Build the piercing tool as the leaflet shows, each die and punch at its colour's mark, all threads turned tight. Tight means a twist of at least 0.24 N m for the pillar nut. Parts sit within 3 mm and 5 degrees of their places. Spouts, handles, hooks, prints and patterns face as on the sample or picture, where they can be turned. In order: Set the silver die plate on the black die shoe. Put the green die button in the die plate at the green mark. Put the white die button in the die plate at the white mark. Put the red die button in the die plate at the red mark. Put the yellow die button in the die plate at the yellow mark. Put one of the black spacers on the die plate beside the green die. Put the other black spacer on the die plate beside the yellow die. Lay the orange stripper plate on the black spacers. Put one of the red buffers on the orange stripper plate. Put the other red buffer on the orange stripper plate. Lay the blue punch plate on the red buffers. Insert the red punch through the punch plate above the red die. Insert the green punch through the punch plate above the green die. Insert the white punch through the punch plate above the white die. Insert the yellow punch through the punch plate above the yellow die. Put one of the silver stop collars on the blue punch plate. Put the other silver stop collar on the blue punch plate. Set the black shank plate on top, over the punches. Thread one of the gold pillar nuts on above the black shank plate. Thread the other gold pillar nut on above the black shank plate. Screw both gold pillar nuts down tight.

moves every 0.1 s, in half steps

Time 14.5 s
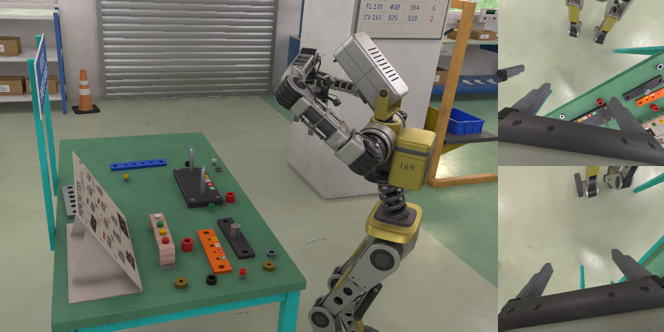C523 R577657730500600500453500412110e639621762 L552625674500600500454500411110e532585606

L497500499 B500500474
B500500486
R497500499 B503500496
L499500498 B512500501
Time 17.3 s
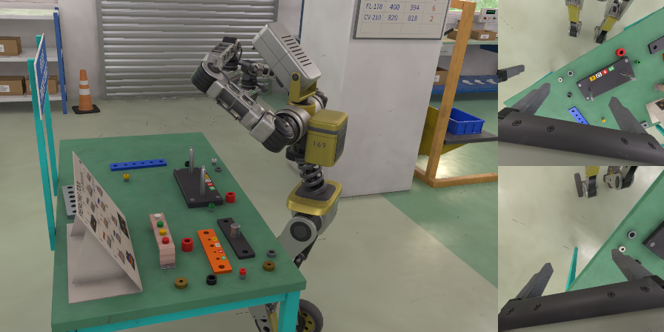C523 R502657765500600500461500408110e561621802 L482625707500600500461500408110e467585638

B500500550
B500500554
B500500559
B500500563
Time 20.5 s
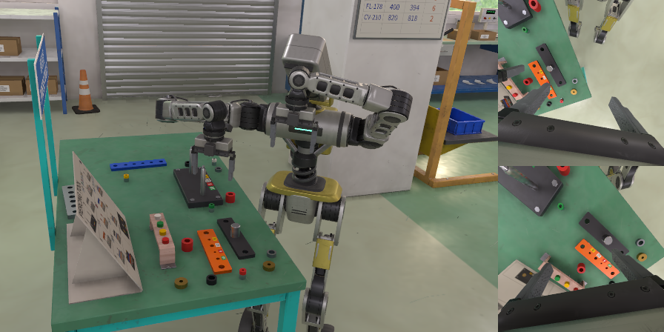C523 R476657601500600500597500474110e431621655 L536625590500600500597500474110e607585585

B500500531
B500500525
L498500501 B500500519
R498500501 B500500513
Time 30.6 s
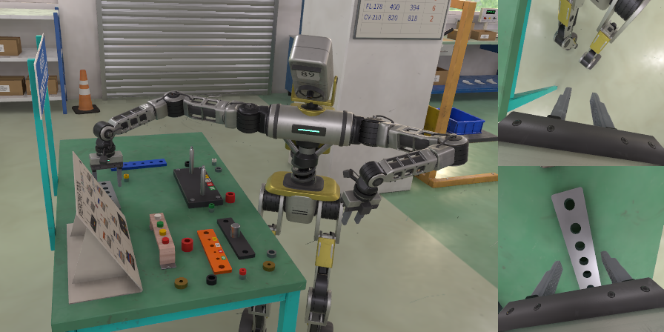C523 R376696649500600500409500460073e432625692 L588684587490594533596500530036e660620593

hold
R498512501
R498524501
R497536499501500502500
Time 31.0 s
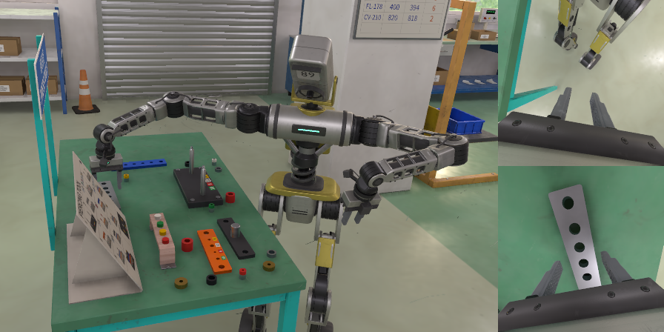C523 R376698649500600500408500460073e432626692 L588684587490594533596500530036e660620594

R500540500
R500534500
R500524500
R500514500
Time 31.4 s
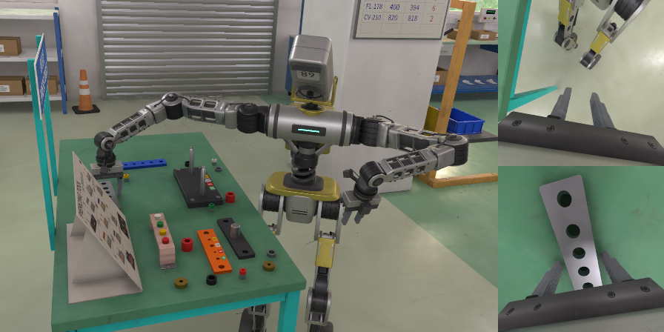C523 R376706649499600500408500460073e431626689 L588684587490594533596500530036e660620594

hold
hold
R500498500500500500460
R500498500500500500460
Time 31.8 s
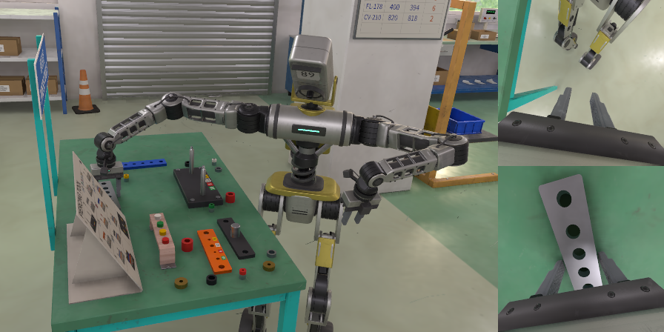C523 R376706649499600500408500460054e431626689 L588684587490594533596500530036e660620594

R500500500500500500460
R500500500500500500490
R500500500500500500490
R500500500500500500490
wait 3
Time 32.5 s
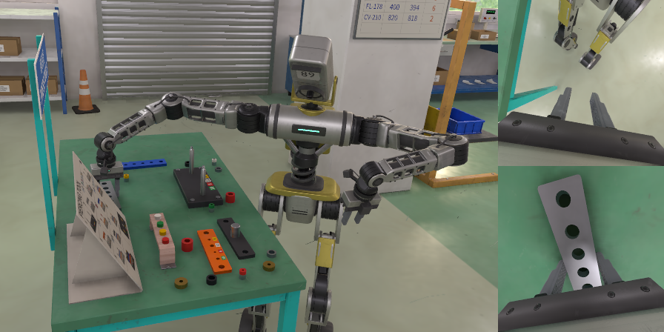C523 R376706649499600500408500460055e431626689 L588684587490594533596500530036e660620593

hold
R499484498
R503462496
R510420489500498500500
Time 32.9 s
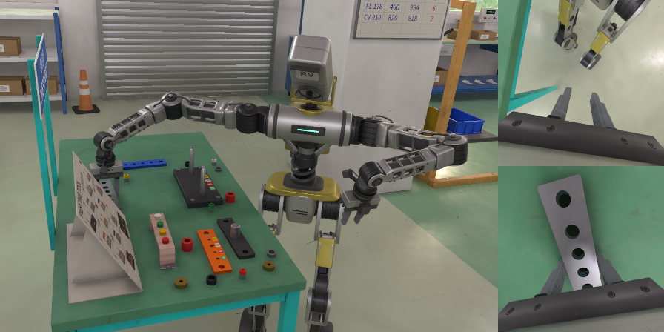C523 R376704649500600501409500460055e431626690 L587684587490594533596499529036e660620594

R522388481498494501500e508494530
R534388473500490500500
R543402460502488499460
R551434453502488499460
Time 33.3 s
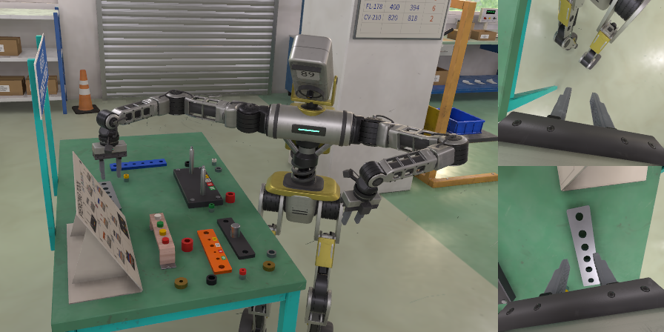C523 R382681643499600500411499454033e433624695 L588684587490594533596500529036e660620593

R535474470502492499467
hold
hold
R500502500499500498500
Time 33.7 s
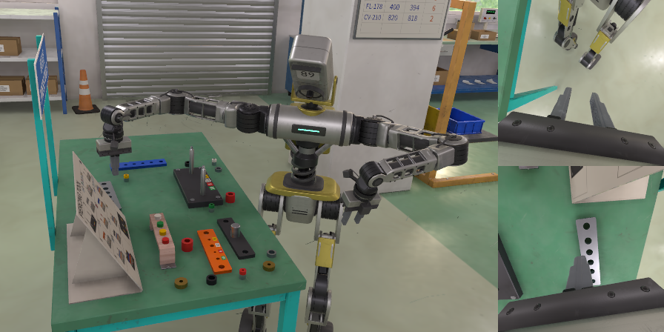C523 R386678639499600501413500451000e433624695 L588684587490594533596500529036e660620593

R502500499
R500500500500500500540
R494510505500502500540
R485526514500504500540
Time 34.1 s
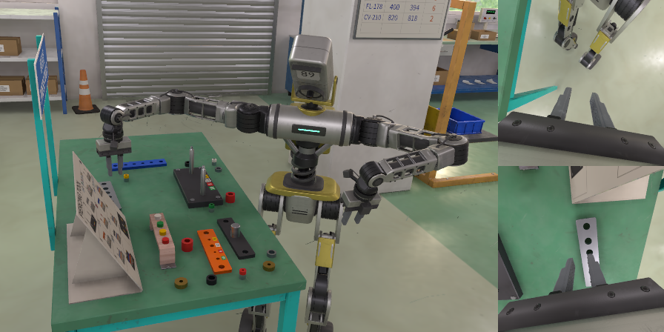C523 R386678640500600500413500452039e433624695 L588684587490594533596500530036e660620593

R472550525500506500534
R458574538500510500500
R458576538498510501500
R467556529498508501500
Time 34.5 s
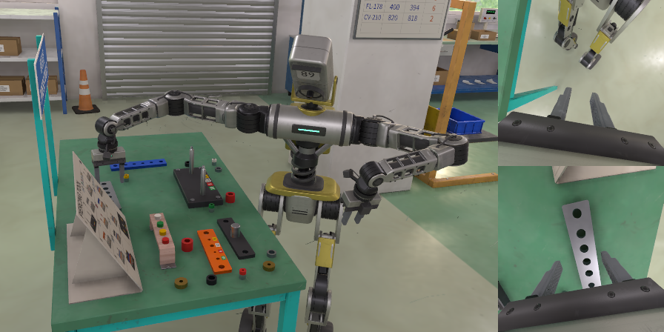C523 R380690645500600501410500456073e432625693 L588684587490594533596500530036e660620594

R482530518
R494512505
hold
hold
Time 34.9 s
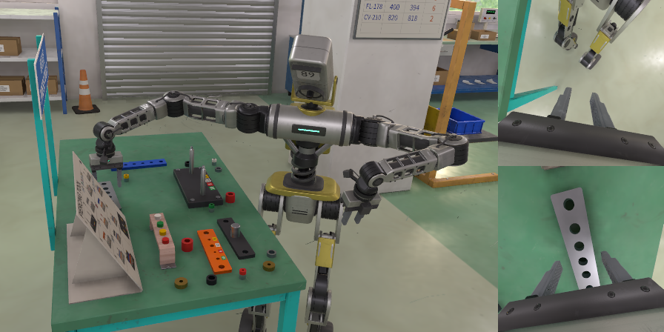C523 R376696648500600500409500458073e432625692 L588684587490594533596500530036e660620594

hold
R500512500
R500526500500502500500
R500536500
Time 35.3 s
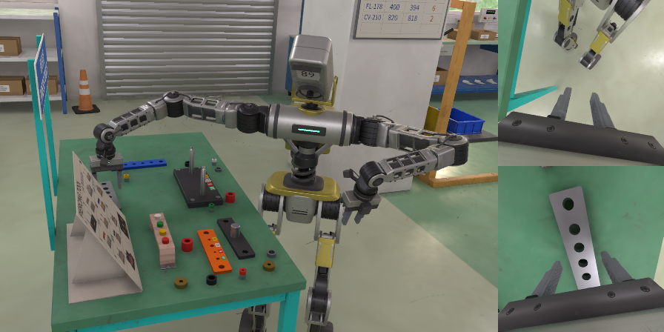C523 R376699648500600500409500459073e432625691 L588684587490594533596500530036e660620593

R500540500
R500536500
R500526500
R500514500
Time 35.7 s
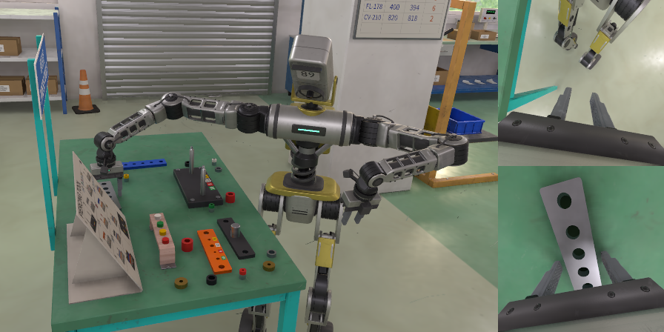C523 R376706648500600500409500459073e431626689 L588684587490594533596500529036e660620593

hold
hold
R500500500500500500460
R500500500500500500460
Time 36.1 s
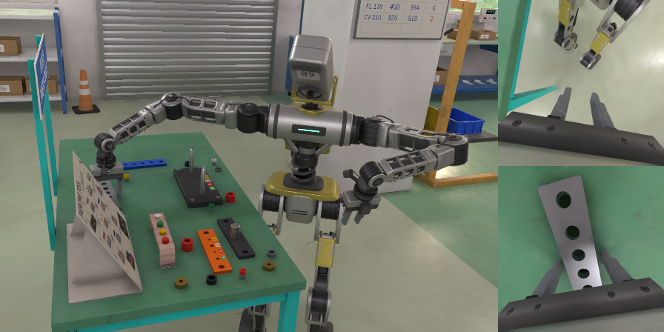C523 R376707648500600500409500459068e431626689 L588684587490594533596500530036e660620593

R500500500500500500460
R500500500500500500490
R500500500500500500490
R500500500500500500490
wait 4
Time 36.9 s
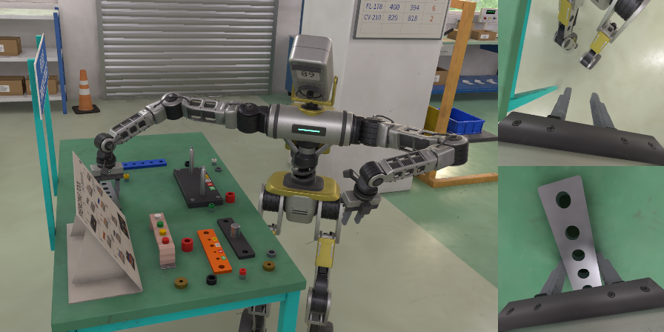C523 R376707648500600500409500459055e431626688 L588684587490594533596500530036e660620593

R500490500
R500482500
R500470500
R500460500
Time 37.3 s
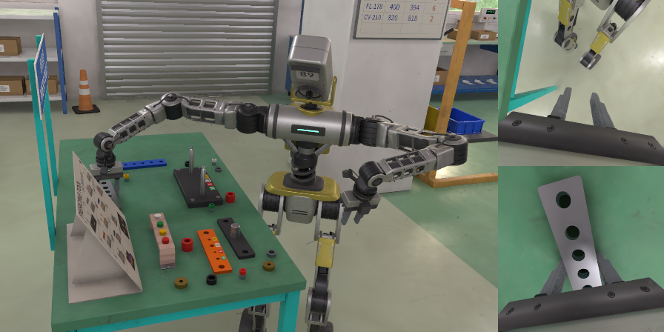C523 R376705648500600500409500459055e431626689 L588684587490594533596500530036e660620593

R500462500
R500462500
R502470499
hold
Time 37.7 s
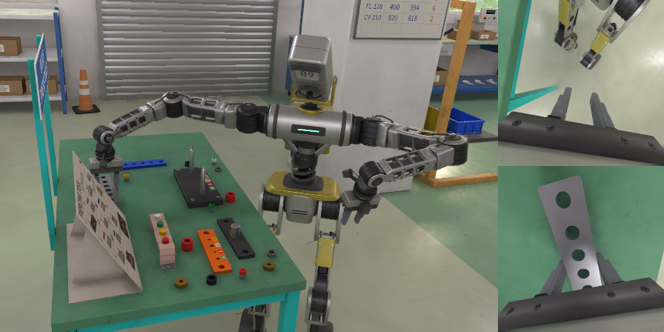C523 R376700648500600500409500459055e432625691 L588684587490594533596500529036e660620593

hold
hold
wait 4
R503488501
hold
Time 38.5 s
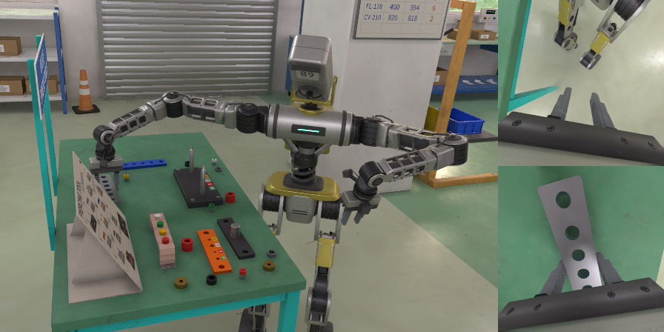C523 R376699648500600500409500459055e432625691 L588684587490594533596500530036e660620593

hold
hold
R506472495500498500500
R513450489e504500513
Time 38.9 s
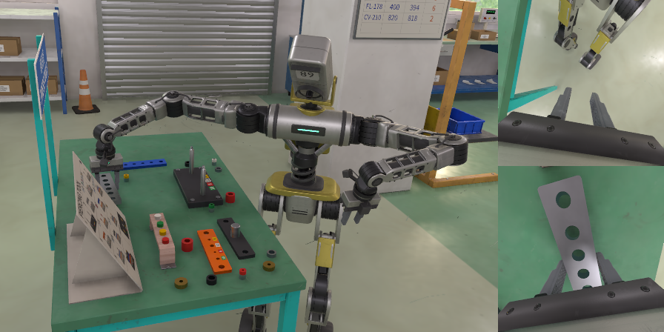C523 R377697648500600500409500459055e432625692 L588684587490594533596500530036e660620593

R522416481500496500500e507500519
R533394471500492500500
R555402449498486501500
R575428431498480501500
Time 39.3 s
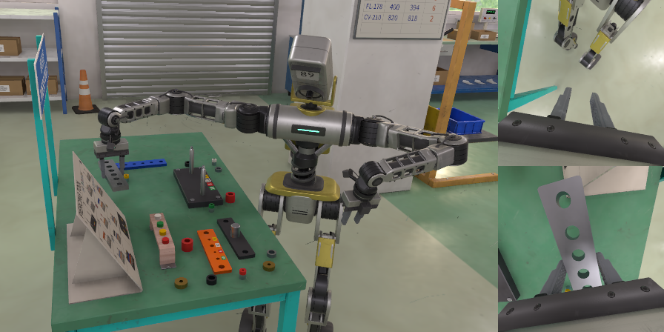C523 R386679640500600500412500452055e433624695 L588684587490594533596500529036e660620593

R591456417499476498500
R597474411499476498500
R600482408500476500500
R600482408500474500500
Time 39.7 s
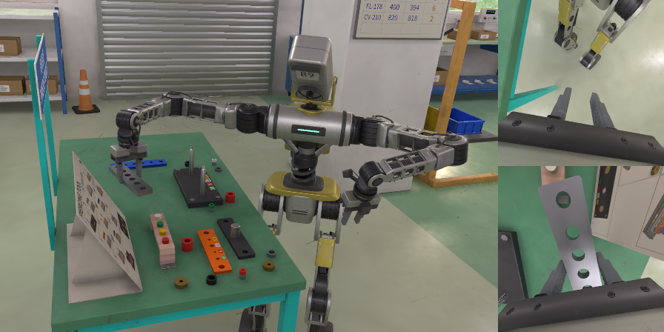C523 R406675621500600501422500437055e431625690 L588684587490594533596500529036e660620593

R600482408499474498500
R599482410497474499500
R599482410498476501500
R599482410500476500500
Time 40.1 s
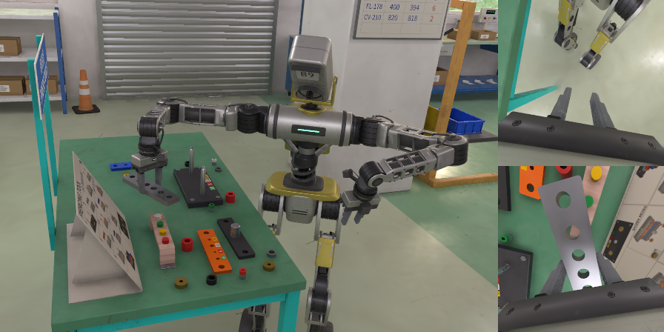C523 R427673602499600501435500424055e429628675 L588684587490594533596500529036e660620593

R598480409499474498500e500508407 Le500502500
R597480411497474499500e505500404
R597480411498476501500
R597482411500476500500
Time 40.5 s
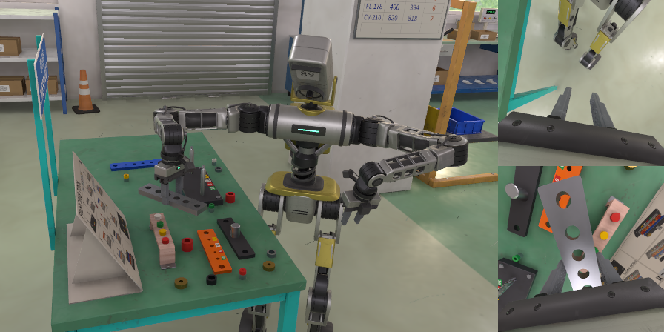C523 R448671582500600501450500413055e430629654 L588684587490594533596500530036e660620593

R594482413499476498500
R586482421497478499500
R567482441498484501500
R543486464500490500500
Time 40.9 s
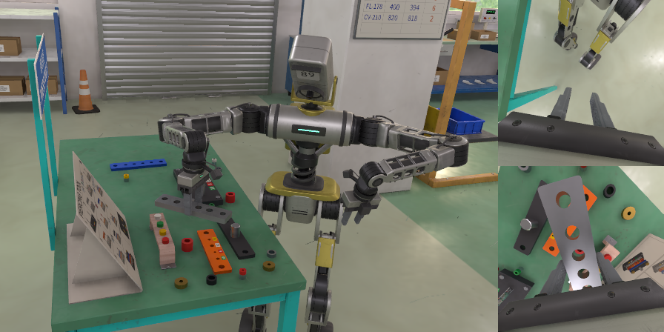C523 R464669567500600500463500407055e438630634 L588684587490594533596500530036e660620593

R517488485
hold
hold
R501490502
hold
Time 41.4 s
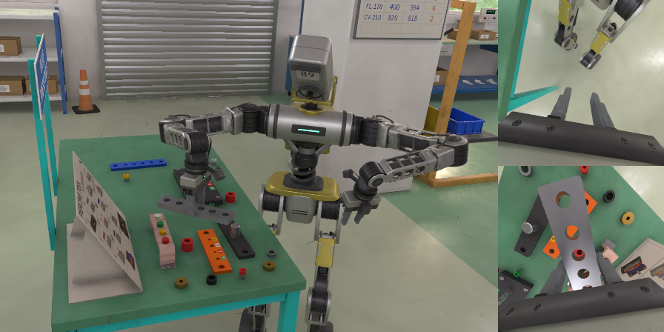C523 R465669566500600500464500407055e439630631 L588684587490594533596500529036e660620593

R501490502500498500500
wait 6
R501490502
hold
hold
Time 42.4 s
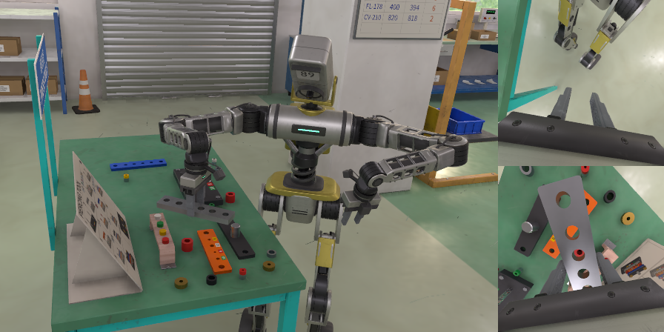C523 R465669566500600500465500406055e439630631 L588684587490594533596500530036e660620593

B500500498
B500500493
B500500485
B500500476
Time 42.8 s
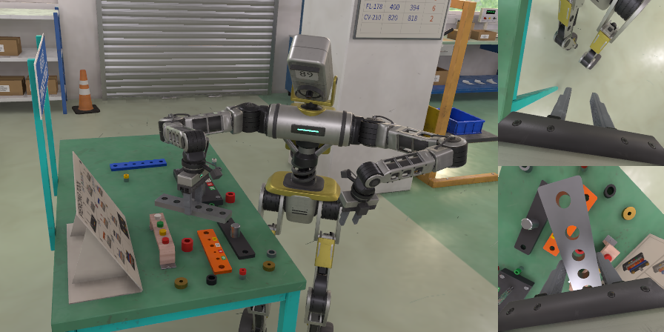C523 R463669568500600500463500407055e438630634 L586684586491594534596500527036e658620591

R499490503 B500500467
B500500460
R499490503 B500500453
L498500501 B500500447
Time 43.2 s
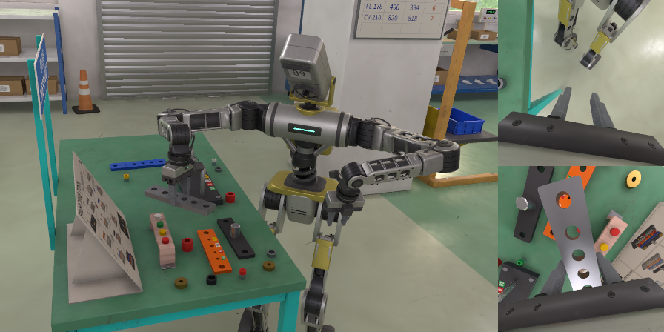C523 R450669582500600500450500413055e434630648 L574684583495594535599500514036e648620581

B500500440
R501490502 B501500435
B501500430
R501490502 B500500425
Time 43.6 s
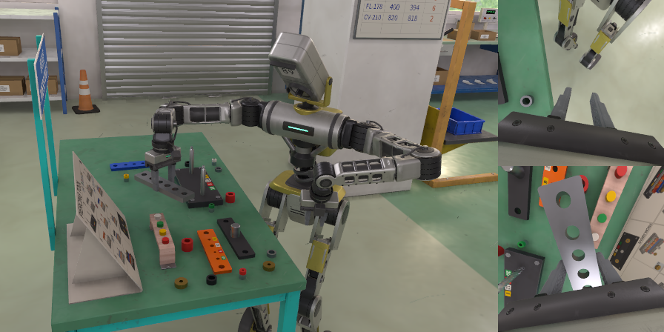C523 R436669602500600500436500423055e432630673 L558684582501594535600500497036e629620565

B500500422
B500500419
B500500418
R503490501500502500500 B500500417
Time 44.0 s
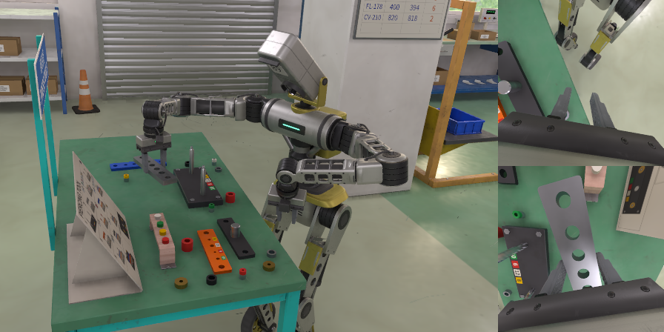C523 R422669634500600500420500440055e436630704 L537684585510594534596500473036e601620551

B501500417
B501500417
B500500419
B500500421
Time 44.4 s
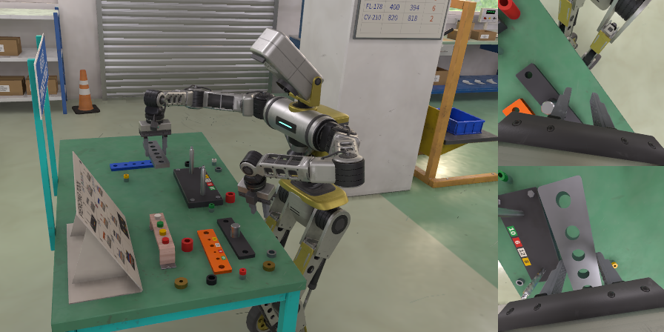C523 R417669674501600500406501466055e448630733 L513684595519594530585500447036e570620545

B500500424
B500500428
B500500433
B501500439
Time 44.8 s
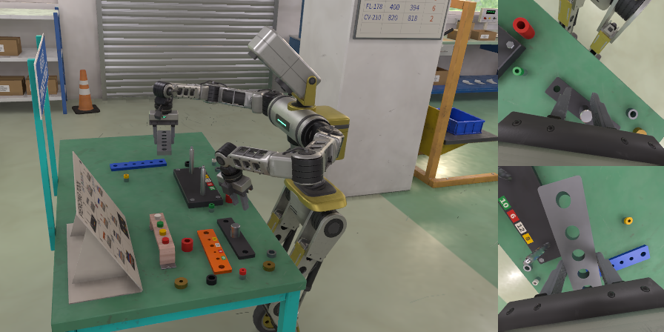C523 R421669704501600500401501486055e464630756 L498684606525594525572500431036e542620546

R501490497 B501500445
B500500451
B500500458
L504498498 B500500466
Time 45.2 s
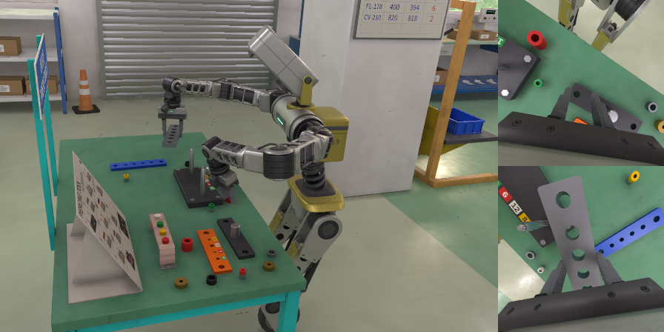C523 R426669721501600500400501499055e477630769 L490684615527594522563500422036e523620550

R501490497501498502500 B500500473
B500500481
B500500490
R501488497
